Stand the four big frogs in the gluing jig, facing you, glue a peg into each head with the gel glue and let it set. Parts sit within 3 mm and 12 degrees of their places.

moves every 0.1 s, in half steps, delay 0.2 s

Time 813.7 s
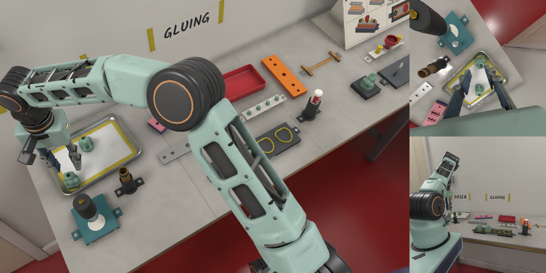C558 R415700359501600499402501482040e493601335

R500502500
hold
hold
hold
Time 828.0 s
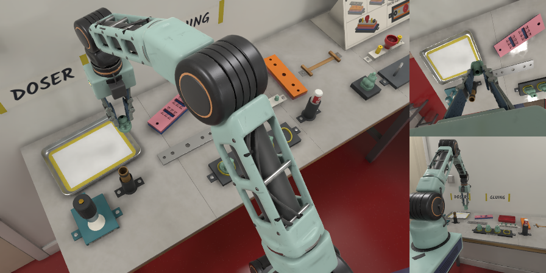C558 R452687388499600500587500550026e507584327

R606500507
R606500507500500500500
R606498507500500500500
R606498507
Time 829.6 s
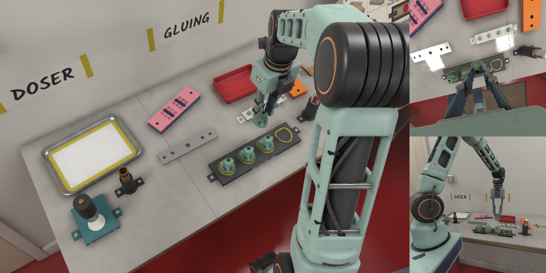C558 R546690392500600500586500551026e545570320

R550558503
R524550501
R506530500
hold
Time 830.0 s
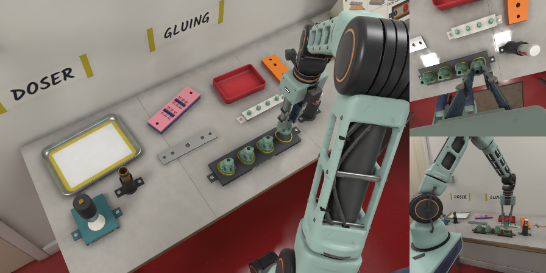C558 R562701393500600500585500552026e552574327

R500500500
hold
hold
hold
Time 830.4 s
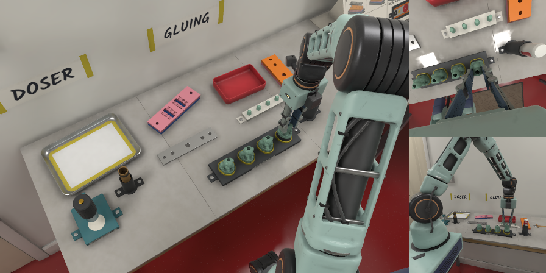C558 R563704393500600500585500552026e553576329

hold
R501508501
R501518501500502500500
R501520501
R500516500
R500510500
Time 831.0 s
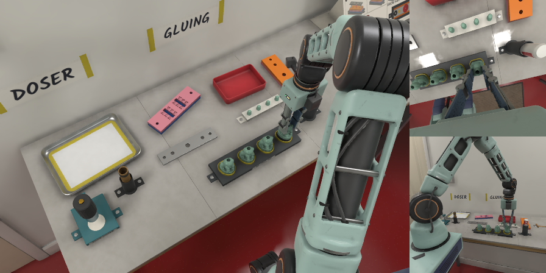C558 R563706393500600500586500552026e553577330

R501508501
hold
hold
R500506500500500500514
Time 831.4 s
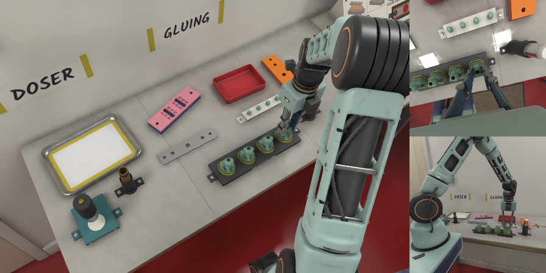C558 R563708393500600500586500552026e553578331

hold
hold
hold
hold
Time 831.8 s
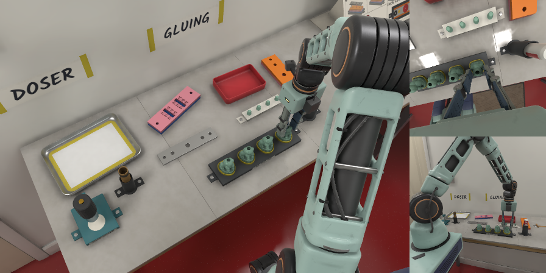C558 R563709393500600499586501552040e553578332

hold
R501472501
R503444503
R507422507
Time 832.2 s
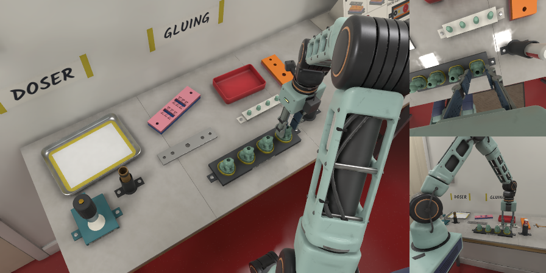C558 R563709393500600499586500552040e553578331

R515416514
R526422528
R539440540500498500500
R554464554
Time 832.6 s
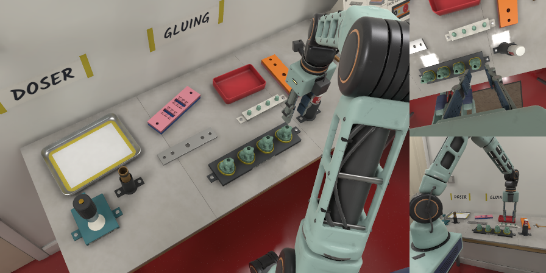C558 R566692396500600500586500552040e553573324

R564484563
R564502563
R558510561
R542516543
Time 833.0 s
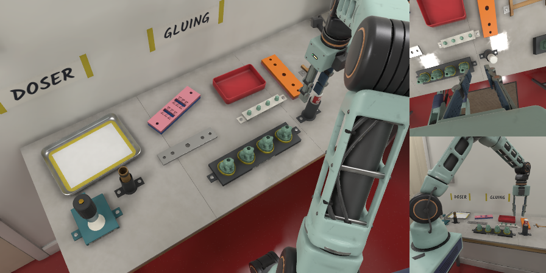C558 R578684408500600500585500552040e557577329

R523518525
R510512510
hold
hold
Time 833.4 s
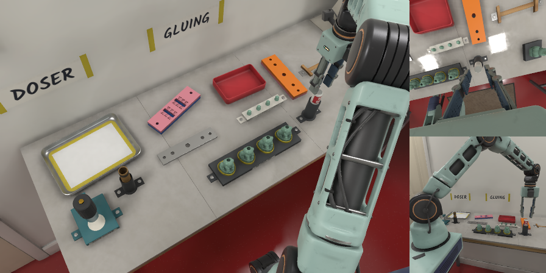C558 R586688416500600499585500552040e562585338

R499500499
hold
hold
hold
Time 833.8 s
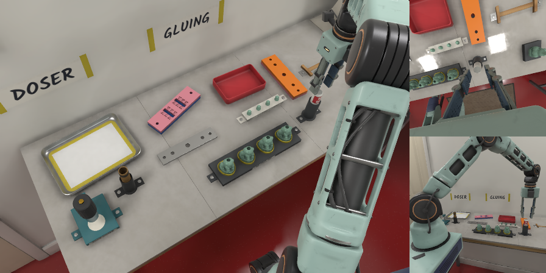C558 R586688415500600500585500552040e562585338

R500526497
R500550494
R501554496
R501542499
R500524500
